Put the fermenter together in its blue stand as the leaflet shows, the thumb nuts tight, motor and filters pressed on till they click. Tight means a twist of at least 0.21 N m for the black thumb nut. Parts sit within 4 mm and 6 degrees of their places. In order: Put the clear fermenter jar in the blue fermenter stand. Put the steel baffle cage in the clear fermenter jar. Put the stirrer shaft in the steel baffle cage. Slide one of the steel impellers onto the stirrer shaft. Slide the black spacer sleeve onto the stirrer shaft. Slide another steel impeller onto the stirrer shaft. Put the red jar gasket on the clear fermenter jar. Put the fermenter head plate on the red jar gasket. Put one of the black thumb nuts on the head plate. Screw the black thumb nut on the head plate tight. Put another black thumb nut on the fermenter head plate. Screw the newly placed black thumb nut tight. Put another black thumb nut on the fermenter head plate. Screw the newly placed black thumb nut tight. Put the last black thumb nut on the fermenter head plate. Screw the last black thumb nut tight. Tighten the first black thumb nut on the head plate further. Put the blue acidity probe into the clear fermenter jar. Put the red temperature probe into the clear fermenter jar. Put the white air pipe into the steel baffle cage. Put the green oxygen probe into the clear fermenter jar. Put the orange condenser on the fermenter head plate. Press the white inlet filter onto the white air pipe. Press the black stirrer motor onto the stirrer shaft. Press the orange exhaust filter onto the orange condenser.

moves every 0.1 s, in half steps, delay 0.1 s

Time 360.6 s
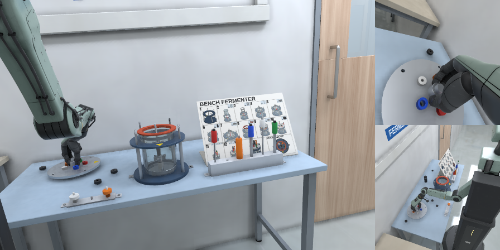C514 R360600518500600500418500557025t520534648i531578650m508579650r487552567e406532421

R505448499
R520444493500508500500
R538440490500516500500
R553438484500520500500
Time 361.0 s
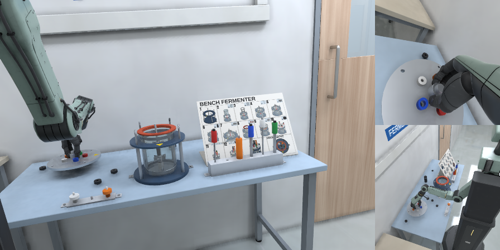C514 R363590517500600500420500560025t519534648i531578650m508579650r487552567e407533419

R558438483500522500500
R563438483500522500500
R562440484500524500500
R562440484498524499500
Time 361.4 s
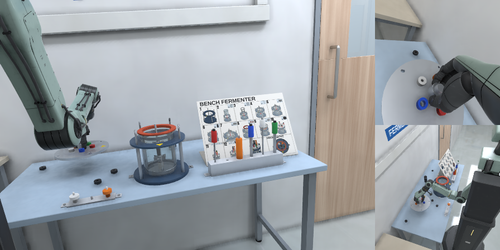C514 R377577514500600501431499573025t519534648i531578650m508579650r487552567e411537412

R561440482498524499500
R563438483500524500500
R563440483500524500500
R562440484498524499500
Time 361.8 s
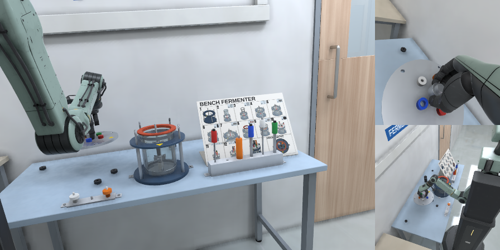C514 R390566510499600501446499584025t519534648i531578650m508579650r487552567e414539407

R560440484498524499500
R562438484499524497500
R563440483499524497500
R565442482500524500500
